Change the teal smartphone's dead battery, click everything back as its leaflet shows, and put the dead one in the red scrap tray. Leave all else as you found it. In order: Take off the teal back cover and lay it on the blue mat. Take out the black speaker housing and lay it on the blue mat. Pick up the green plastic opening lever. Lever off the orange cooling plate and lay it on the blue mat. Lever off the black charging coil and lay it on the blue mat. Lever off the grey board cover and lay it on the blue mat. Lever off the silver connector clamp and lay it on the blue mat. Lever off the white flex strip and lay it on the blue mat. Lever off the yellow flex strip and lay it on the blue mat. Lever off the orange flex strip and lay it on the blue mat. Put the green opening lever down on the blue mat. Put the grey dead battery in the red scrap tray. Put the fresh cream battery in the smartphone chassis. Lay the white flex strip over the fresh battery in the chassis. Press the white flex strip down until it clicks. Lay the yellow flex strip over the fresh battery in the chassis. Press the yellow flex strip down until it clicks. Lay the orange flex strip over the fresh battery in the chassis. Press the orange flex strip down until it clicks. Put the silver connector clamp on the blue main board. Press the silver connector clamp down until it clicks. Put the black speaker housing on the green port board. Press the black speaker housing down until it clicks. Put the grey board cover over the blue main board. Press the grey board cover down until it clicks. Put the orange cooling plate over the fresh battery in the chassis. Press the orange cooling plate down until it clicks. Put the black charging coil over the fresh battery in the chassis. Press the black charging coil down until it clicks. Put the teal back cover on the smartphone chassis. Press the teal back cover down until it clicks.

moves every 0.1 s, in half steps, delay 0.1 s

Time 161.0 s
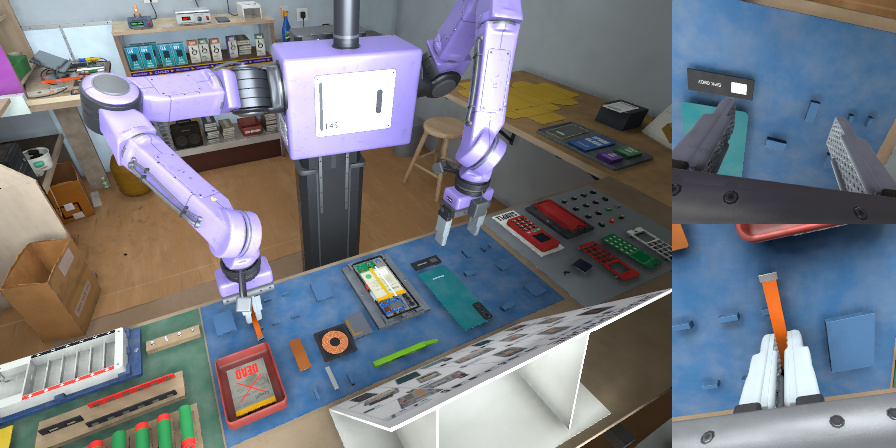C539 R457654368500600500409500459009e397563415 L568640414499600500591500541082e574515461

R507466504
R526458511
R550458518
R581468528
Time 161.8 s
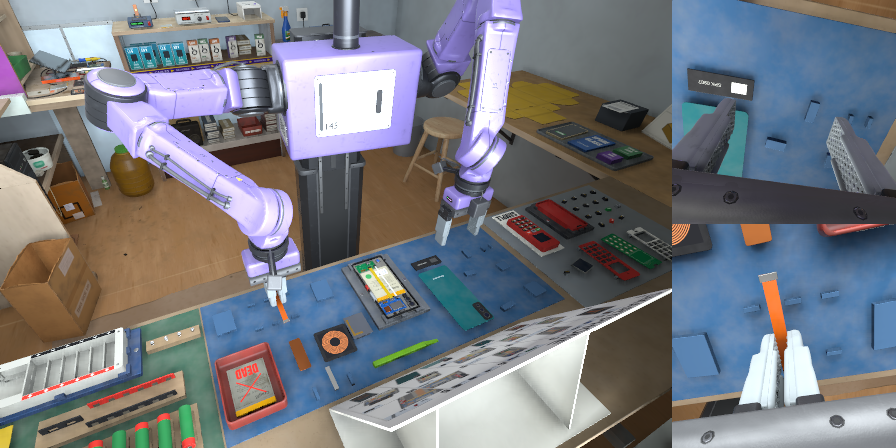C539 R472646373500600500409500459009e404559410 L568640414500600500591500541082e574516461

R636498546
R636498546
R636500546
R633500547
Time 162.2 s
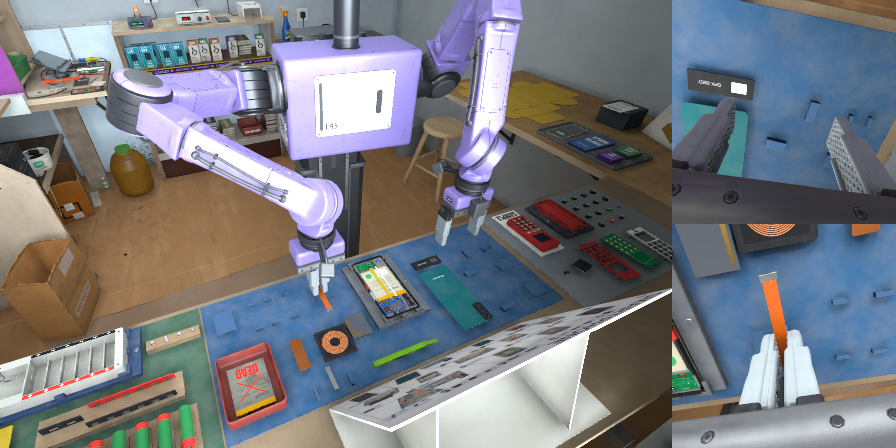C539 R495645380499600500409499459009e423557400 L568640414500600500591500541082e574516461

R626502542
R606506537
R583510529
R553514517
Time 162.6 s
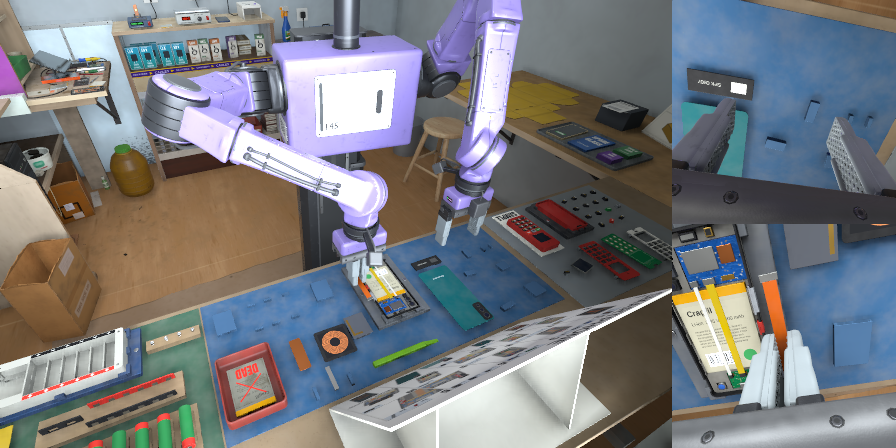C539 R512646386499600500409499459009e435558397 L568640414499600500591500541082e574516461

R527514509
hold
R502506501
hold
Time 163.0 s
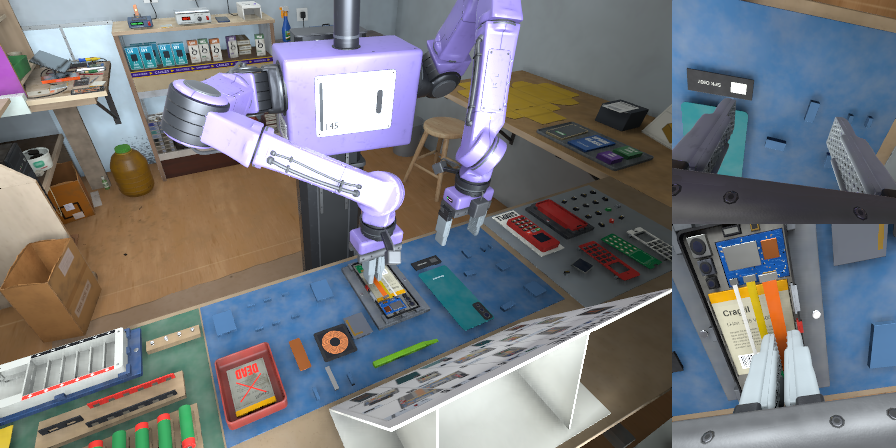C539 R518648388500600500409500459009e441560396 L568640414499600500591500541082e574516461

hold
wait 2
R500502500
R500504500500502500500
R500508500
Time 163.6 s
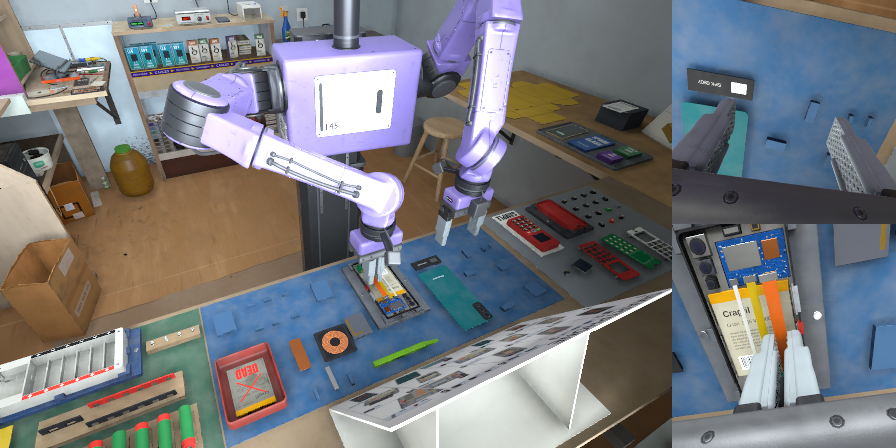C539 R518648388500600500409500459009e441560396 L568640414499600500591500541082e574516461

R500510500
R500510500
R500508500
R499506502500500500505
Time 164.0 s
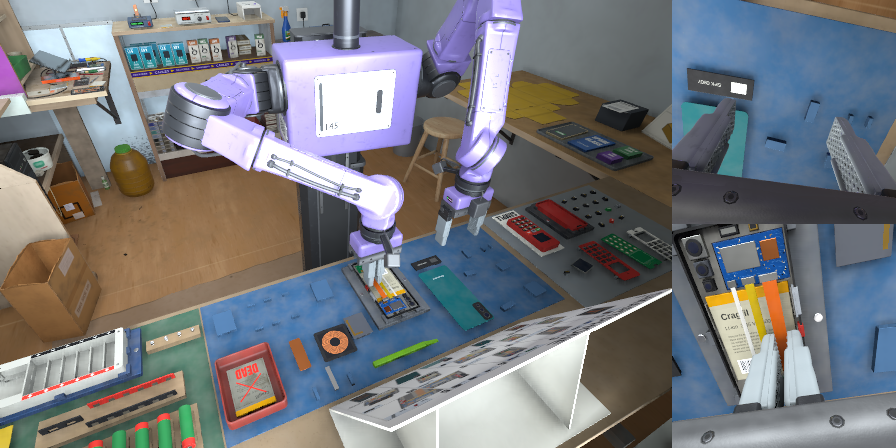C539 R518649388500600500408500460009e442560396 L568640414499600500591500541082e574516461

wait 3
R500498500
hold
R500496500
R500494500500500500497
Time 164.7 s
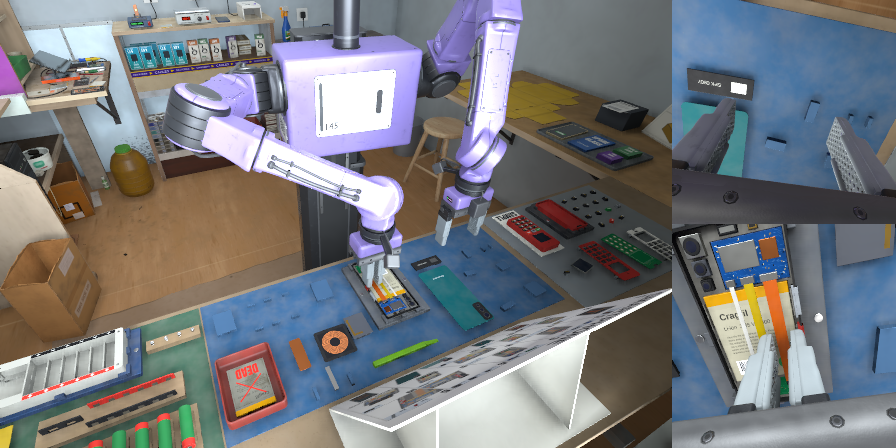C539 R518650389500600500408500460014e442561396 L568640414499600500591500541082e574516461

R501496498
R502498497500500500496
R502500492
R503500490500500500495
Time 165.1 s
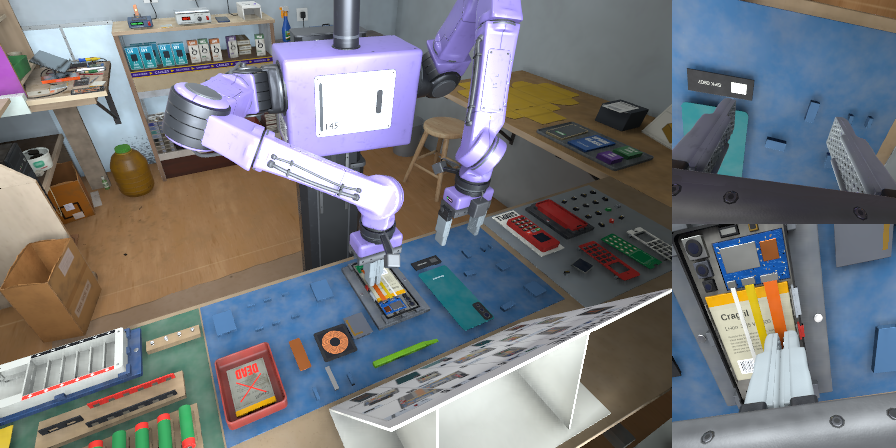C539 R518649388500600500408500460003e442560396 L568640414499600500591500541082e574516461

R503504490
R504506493
R503510495
R501510498
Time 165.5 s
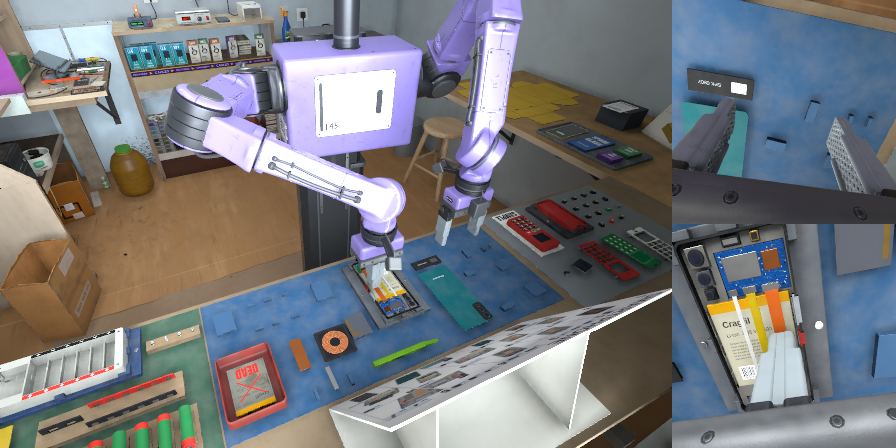C539 R519650387500600500408500460000e443561396 L568640414499600500591500541082e574516461

R501512498
R500514500
hold
R500514500
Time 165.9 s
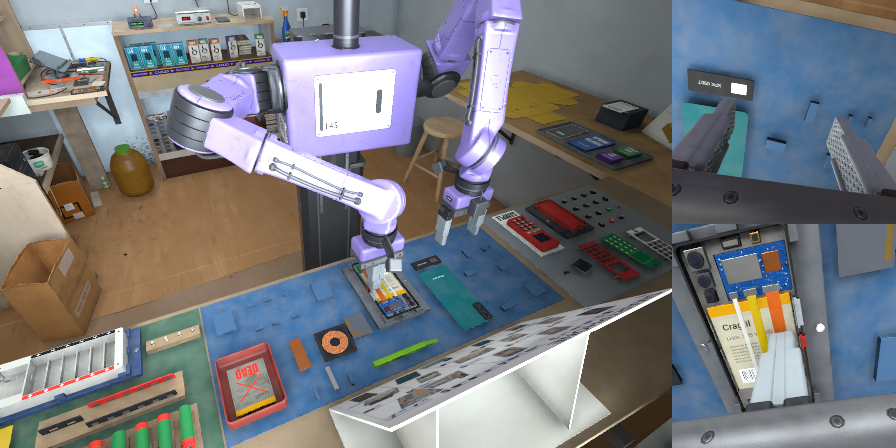C539 R519651387500600500408500460000e443561395 L568640414499600500591500541082e574515461

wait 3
R498510499
R498504499
R498492496
R494480490500498500510
R484470467500500500506
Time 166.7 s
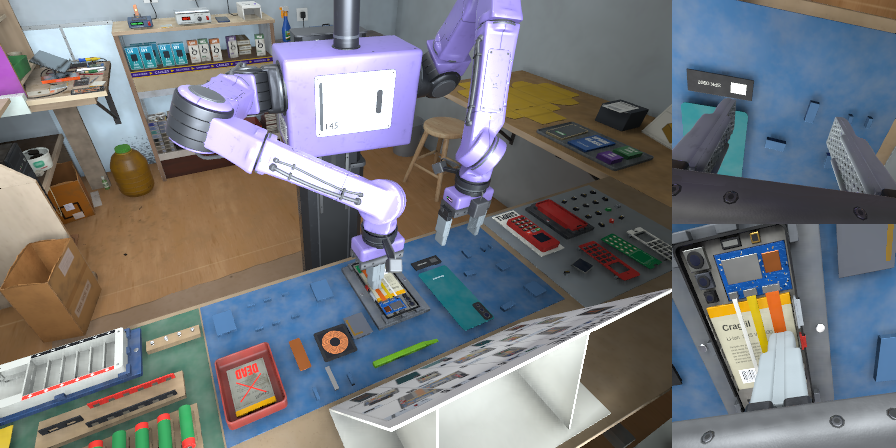C539 R519650386500600500409500460000e443561395 L568640414499600500591500541082e574516461

R472468446
R460476418500500500504
R450488396500500500508
R442496382
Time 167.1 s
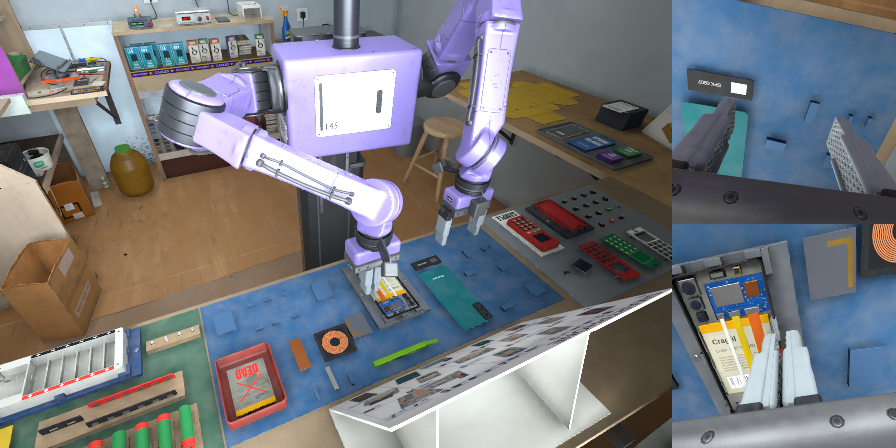C539 R515646378500600500409500459010e440560396 L568640414499600500591501541082e574516461

R439502375500500500504
R439502375
R439502375500500500504
R440502378
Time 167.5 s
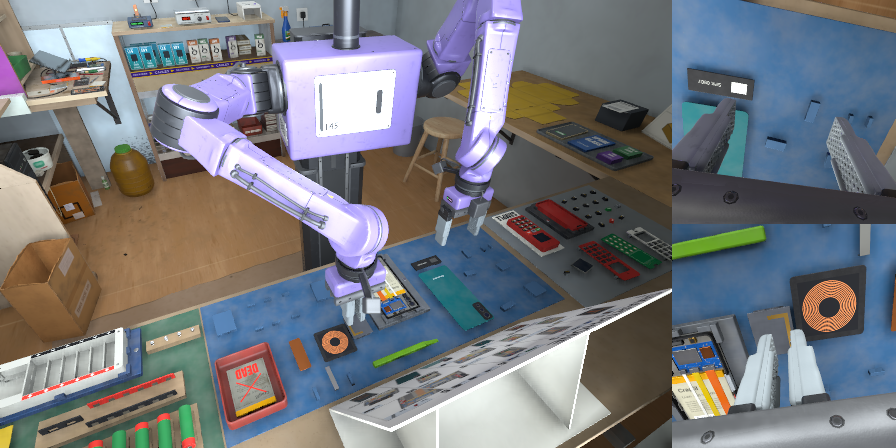C539 R505646357500600501409500459018e437562396 L568640414499600500591500541082e574516461

R443502385
R454502405497500501500
R465502430
R480500460
